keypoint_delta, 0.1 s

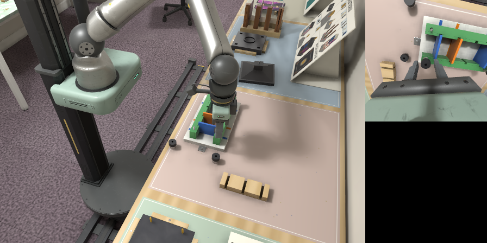R 102 678 647, 0 100 0, 11 0 99, 40. Camera 754, -1 71 71, 100 2 0

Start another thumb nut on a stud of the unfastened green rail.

R500497500500500500500500500
